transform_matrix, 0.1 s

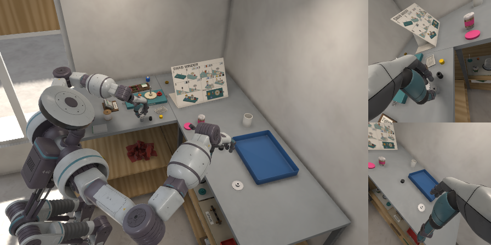R 662 -496 314, 0 0 -100, 100 0 0, 119, tips 21 -14 152, 30 130 154, 6 130 155. L 685 243 64, 0 0 -100, -98 -22 0, 28, tips 22 -34 153, 34 -82 154, 9 -82 154. Base. Camera -129 -1147 1387, 49 57 -66, 78 -63 4
right matrix: 0.000 1.000 0.000 0.662 1.000 0.000 -0.001 -0.496 -0.001 0.000 -1.000 0.314; gripper: 0.119; thumb: 0.021 -0.014 0.152; index: 0.030 0.130 0.154; middle: 0.006 0.130 0.155
left matrix: 0.221 -0.975 0.001 0.685 -0.975 -0.221 0.000 0.243 0.000 -0.001 -1.000 0.064; gripper: 0.028; thumb: 0.022 -0.034 0.153; index: 0.034 -0.082 0.154; middle: 0.009 -0.082 0.154
base: 0.000 0.000 0.000

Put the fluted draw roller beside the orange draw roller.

right matrix: 0.000 1.000 0.000 0.661 1.000 0.000 0.000 -0.496 0.000 0.000 -1.000 0.315
left matrix: 0.219 -0.976 -0.004 0.683 -0.976 -0.219 0.000 0.242 -0.001 0.004 -1.000 0.062; thumb: 0.021 -0.034 0.153
